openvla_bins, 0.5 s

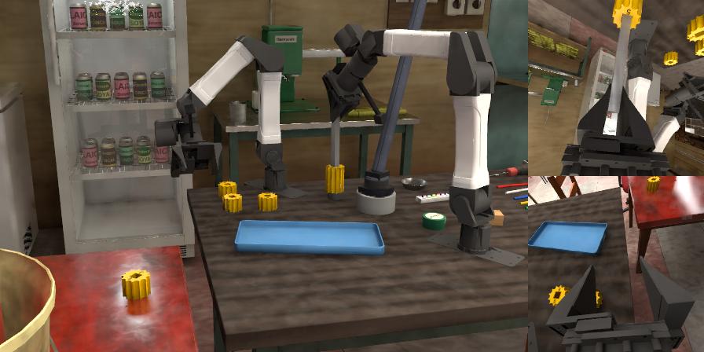R -153 -25 1456, 22 71 -67, -96 5 -26, 75. L 190 -151 1558, -40 51 76, -83 16 -54, 16. Camera 509, 0 -96 -29

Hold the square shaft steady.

128 128 128 128 128 128 255 104 95 97 135 120 128 19
